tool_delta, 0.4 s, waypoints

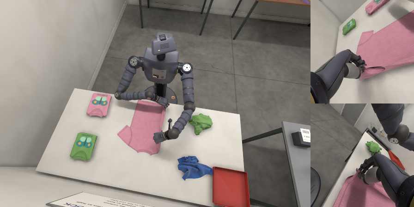R 100 1234 559, 21 98 -4, 96 -21 -17, 1, tips 15 40 123, 21 56 125, 4 57 124, -12 52 122, -28 54 109. L 35 1155 230, 5 100 0, 100 -5 0, 0, tips 15 -51 119, 24 -57 126, 4 -56 125, -12 -50 122, -28 -52 109. Base. Camera 1298, 0 91 42, 100 -1 0

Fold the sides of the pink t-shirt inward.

R501486498493500500499t501506498i500496499m500499500r500500500l500501500 L506466513497498497500t506473483i495525488m501511495r500500500l500500500 B500500500
